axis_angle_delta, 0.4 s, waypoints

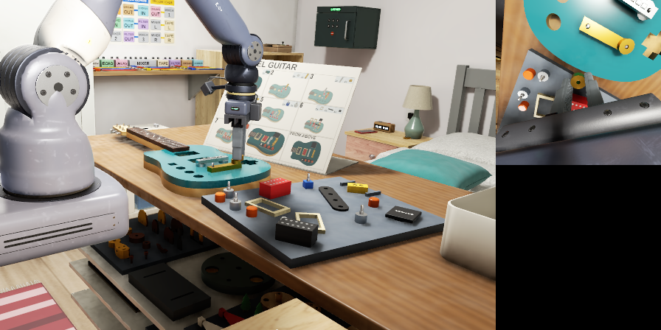R 477 11 97, 0 0 -100, 76 65 0, 22. Base. Camera -177 -809 354, 62 74 -26, 78 -63 4

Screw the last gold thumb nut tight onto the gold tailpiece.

position: -1.2 5.3 -0.3; rotation: 0.01 0.00 1.00 34.0; gripper: 1.2
